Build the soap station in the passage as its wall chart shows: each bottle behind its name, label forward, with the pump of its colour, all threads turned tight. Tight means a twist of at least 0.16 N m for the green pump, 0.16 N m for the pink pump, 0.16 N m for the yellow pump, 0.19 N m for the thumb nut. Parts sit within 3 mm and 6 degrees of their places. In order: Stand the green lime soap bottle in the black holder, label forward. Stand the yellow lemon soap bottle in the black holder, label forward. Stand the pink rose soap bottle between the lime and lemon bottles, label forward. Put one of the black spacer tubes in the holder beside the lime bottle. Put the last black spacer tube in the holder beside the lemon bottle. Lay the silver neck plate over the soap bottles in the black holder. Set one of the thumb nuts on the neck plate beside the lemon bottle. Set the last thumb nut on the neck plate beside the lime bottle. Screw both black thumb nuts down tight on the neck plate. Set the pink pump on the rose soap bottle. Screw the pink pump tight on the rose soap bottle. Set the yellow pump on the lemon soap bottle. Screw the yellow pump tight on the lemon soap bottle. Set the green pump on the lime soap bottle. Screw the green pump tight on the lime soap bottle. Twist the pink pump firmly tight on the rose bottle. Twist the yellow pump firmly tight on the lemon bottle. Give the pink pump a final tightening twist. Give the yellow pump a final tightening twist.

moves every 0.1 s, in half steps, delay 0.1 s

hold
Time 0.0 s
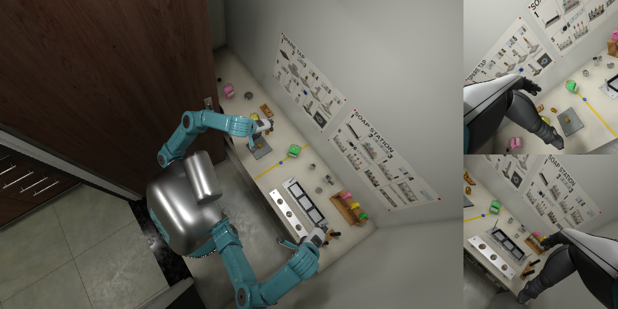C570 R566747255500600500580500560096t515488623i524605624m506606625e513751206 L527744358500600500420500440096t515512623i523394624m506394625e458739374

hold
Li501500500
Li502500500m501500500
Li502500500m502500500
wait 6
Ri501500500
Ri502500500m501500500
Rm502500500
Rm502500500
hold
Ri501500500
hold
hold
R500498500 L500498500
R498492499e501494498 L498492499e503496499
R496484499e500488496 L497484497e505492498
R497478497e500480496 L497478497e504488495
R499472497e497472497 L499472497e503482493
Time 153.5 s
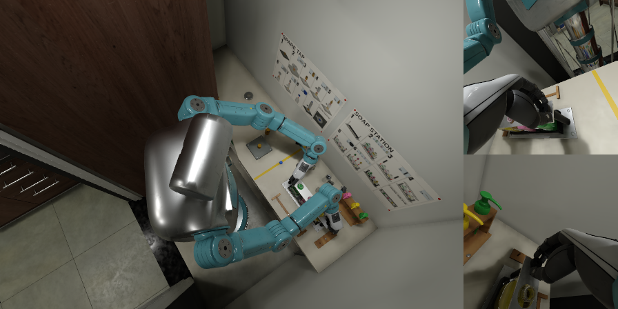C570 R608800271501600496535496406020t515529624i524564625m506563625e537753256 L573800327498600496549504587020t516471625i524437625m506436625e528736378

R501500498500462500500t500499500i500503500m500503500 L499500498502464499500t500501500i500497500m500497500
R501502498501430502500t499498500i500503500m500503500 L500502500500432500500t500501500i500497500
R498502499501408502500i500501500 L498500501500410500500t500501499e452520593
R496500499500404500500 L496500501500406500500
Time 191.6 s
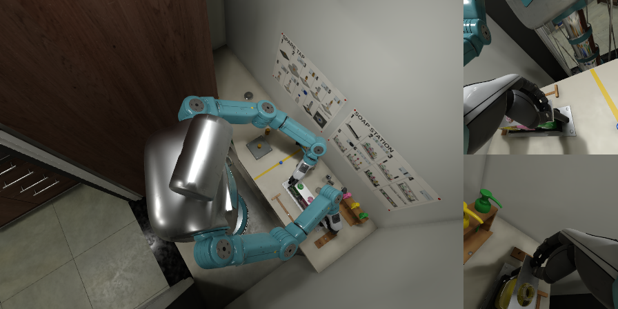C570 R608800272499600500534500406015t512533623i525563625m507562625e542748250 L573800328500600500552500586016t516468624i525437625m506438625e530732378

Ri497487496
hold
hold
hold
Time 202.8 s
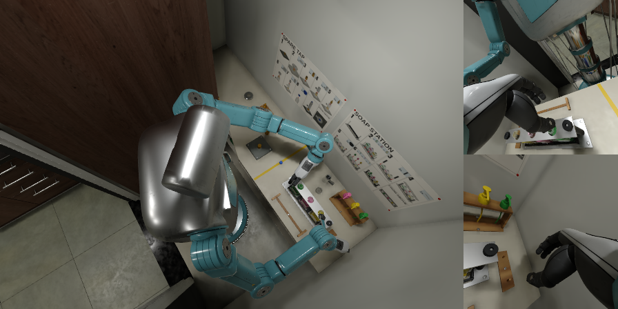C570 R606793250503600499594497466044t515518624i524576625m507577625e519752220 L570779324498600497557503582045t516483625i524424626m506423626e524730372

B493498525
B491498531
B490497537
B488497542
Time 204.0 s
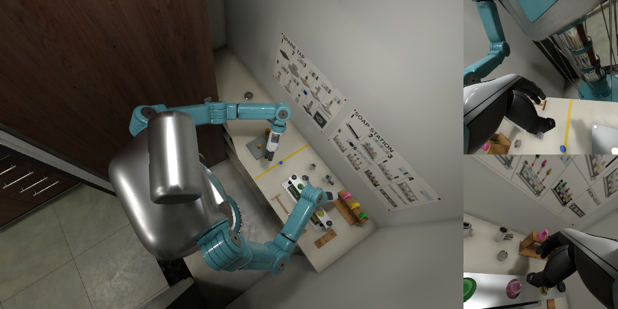C570 R601793302503600500600497508044t515518624i524576625m507577625e534752239 L538779356499600497518503598045t516483625i524424626m506423626e477730380

B479493578
B478494580
B477494581
B477493582
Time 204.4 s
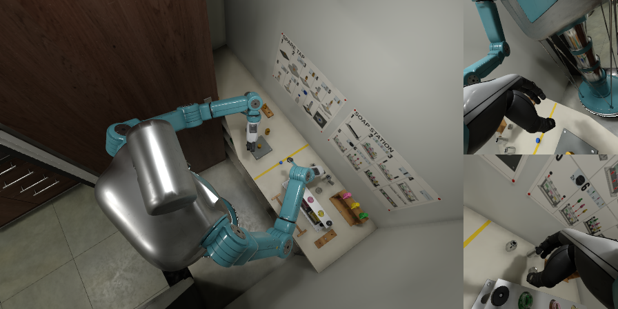C570 R587793334503600501594497534044t515518624i524576625m507577625e539752256 L512779368500600497491503600045t516483625i524424626m506423626e443730374

B477493583
B477493583
B477493582
B477493581
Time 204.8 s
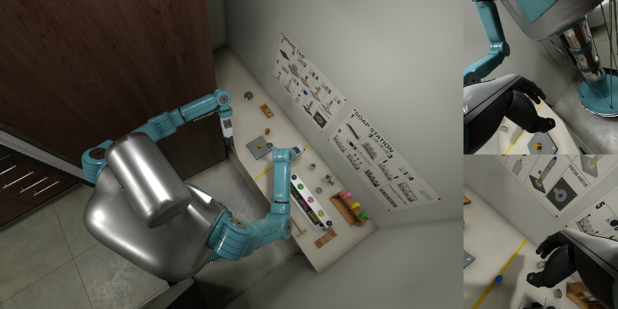C570 R568793355503600502584497555044t515518624i524576625m507577625e540752268 L488779372501600497469503595045t516483625i524424626m506423626e422730364

B478493580
B479493578
B479494575
B480495572
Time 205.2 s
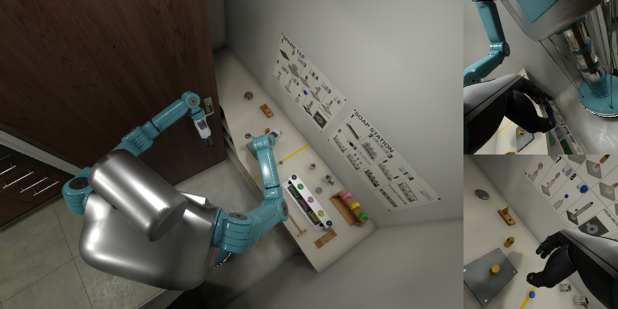C570 R543793374503600502568497574044t515518624i524576625m507577625e538752283 L461779370502600497446503584045t516483625i524424626m506423626e400730347

B481495569
B482495565
B483495560
B484495556
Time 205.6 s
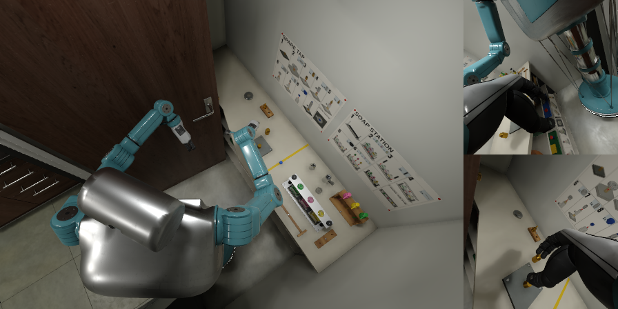C570 R518793385502600503550497586044t515518624i524576625m507577625e532752294 L439779364502600498429503571045t516483625i524424626m506423626e384730327

B485496552
B487497546
B489497541
B490497535
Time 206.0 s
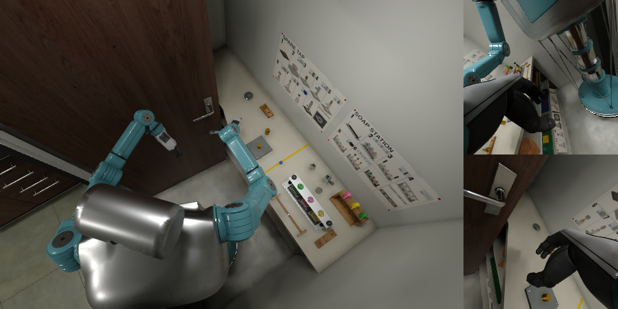C570 R498793390501600503536497593044t515518624i524576625m507577625e527752302 L423779356503600498419503558045t516483625i524424626m506423626e375730311

B492498529
B494499523
B495499517
B497499511
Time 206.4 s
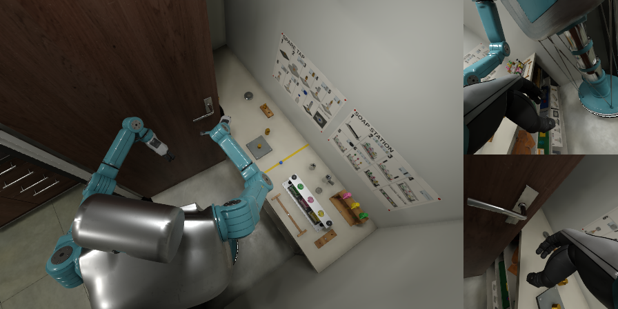C570 R487793391501600503527497596044t515518624i524576625m507577625e523752307 L415779350503600498414503551045t516483625i524424626m506423626e371730301

hold
hold
hold
hold
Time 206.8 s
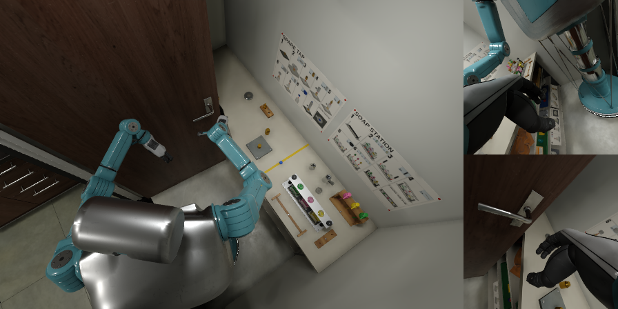C570 R484793391501600503525497597044t515518624i524576625m507577625e523752307 L414779349503600498413503549045t516483625i524424626m506423626e371730299

hold
hold
hold
R523496490500508500500t500498500i500502500m500502500
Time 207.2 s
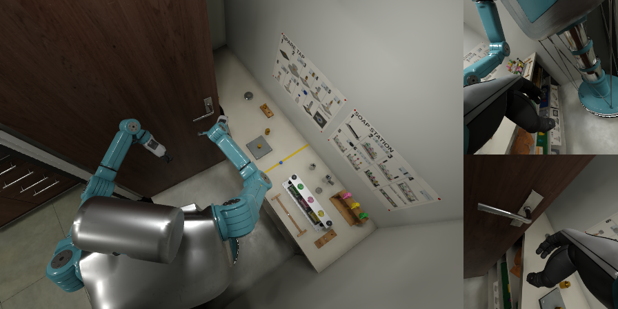C570 R484793391501600503525497597044t515518624i524576625m507577625e523752307 L414779349503600498413503549045t516483625i524424626m506423626e371730299

R550492480500518500500t500495500i500505500m500504500
R578492466500528500500
R598494455498536500500
R612494449498540500500
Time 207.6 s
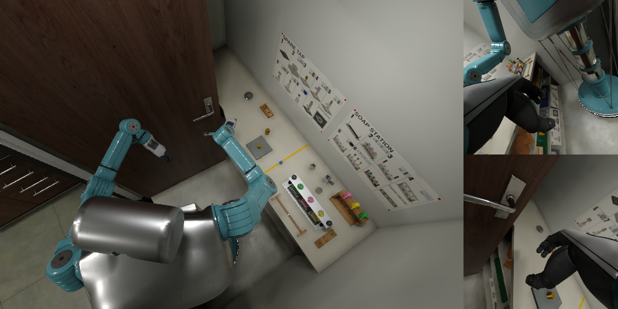C570 R500791384501600503543497590052t514513624i524581625m507580625e531752300 L414779349503600498413503549045t516483625i524424626m506423626e371730299

R614494449500540500500
R613496447500540500500
R611496443498538500500e553486448
R610496441498538498500e553482448
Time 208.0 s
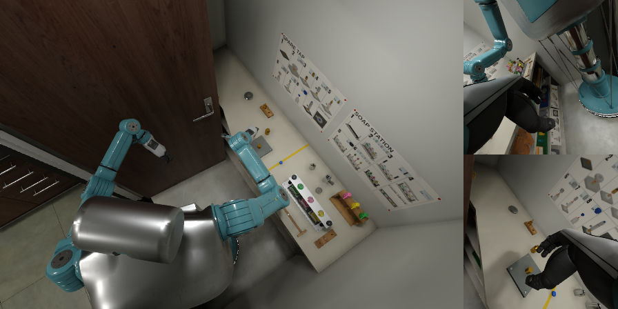C570 R524790372501600502567498574053t514513624i524581625m507581625e542750288 L414779349503600498413503549045t516483625i524424626m506423626e371730299

R610496441498536498500
R610496441500536500500
R608498439500536500500
R608498439498534498500
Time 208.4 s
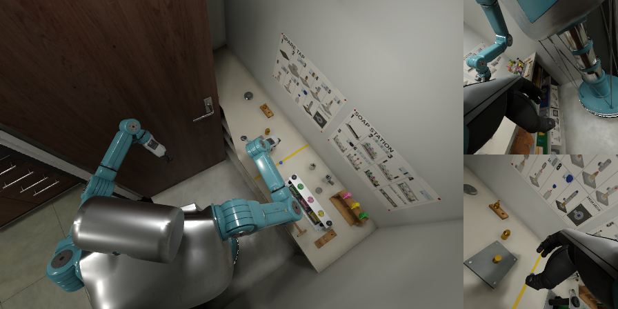C570 R545789361501600502583498556053t514513624i524581625m507581625e549747279 L414779349503600498413503549045t516483625i524424626m506423626e371730299

R608498437498534498500
R608498437500534498500
R606498436500532498500e515482449
R606498436500532498500e513480454
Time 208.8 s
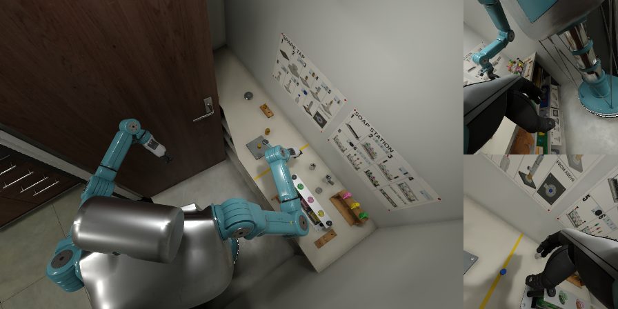C570 R568789347502600501594498534053t514513624i524581625m507581625e554745266 L414779349503600498413503549045t516483625i524424626m506423626e371730299

R607498433500532498500
R605500434498530498500
R605498434498530498500
R605498434500530498500
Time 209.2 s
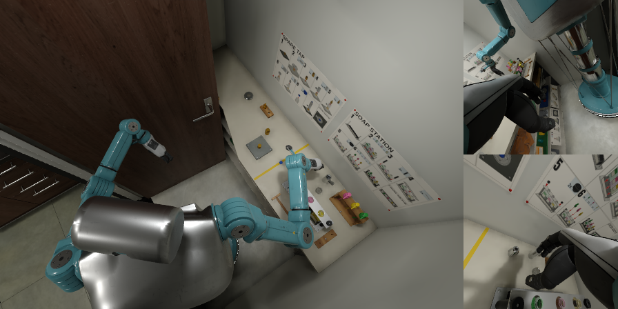C570 R594788331502600500600498508053t514513624i524581625m507581625e556741256 L414779349503600498413503549045t516483625i524424626m506423626e371730299

R605500432500530498500e509486482
R605500432500530498500e512484488
R603498432500530498500e514484496
R601500432500528498500e512484502
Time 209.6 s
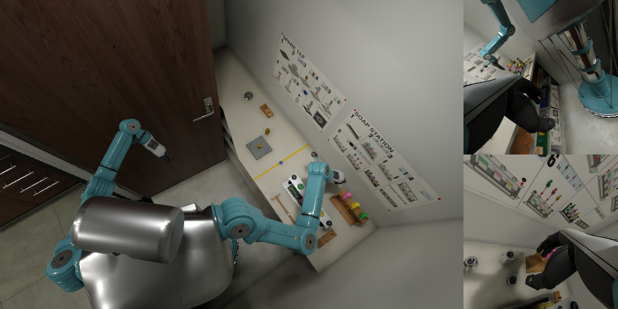C570 R616788316502600499599498486053t514513624i524581625m507581625e558737253 L414779349503600498413503549045t516483625i524424626m506423626e371730299

R596500437500526498500e514484510
R575502450500522498500e512486512
R550502466500514498500
R526502484500508498500
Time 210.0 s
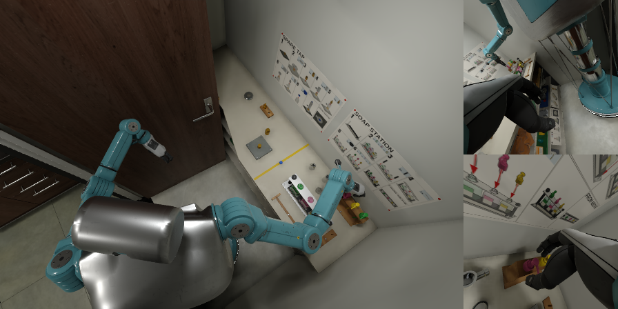C570 R631788305502600499596497471053t514513624i524581625m507581625e560735255 L414779349503600498413503549045t516483625i524424626m506423626e371730299

R513502492
hold
hold
hold
hold
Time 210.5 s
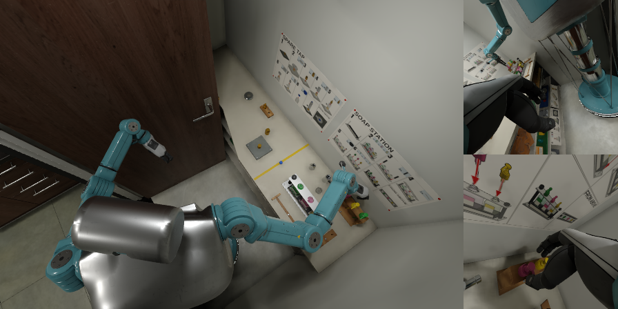C570 R634789303503600499595497469053t514513624i524581625m507581625e561734256 L414779349503600498413503549045t516483625i524424626m506423626e371730299

hold
R498524502t501507500i500494500m500494500
R498548502t501512500i500489500m500488500
R498558502t500513500i500488500m500488500
R500550500t500511500i500488500m500487500
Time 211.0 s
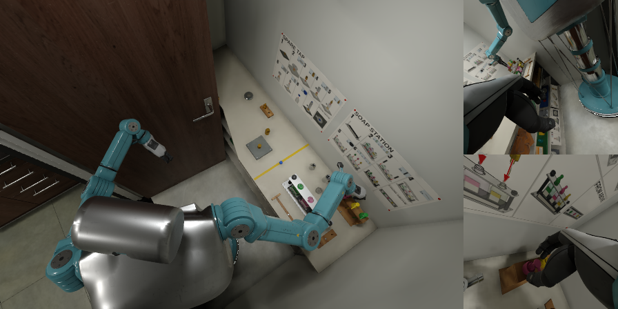C570 R634795304503600499595497469037t515521625i524573625m507572626e560736257 L414779349503600498413503549045t516483625i524424626m506423626e371730299

R500530500t500510500i500489500m500494500
Rt500503500i500495500m500494500
Rt500500499i500498500m500498500
Rt501511496i499496498m499493497
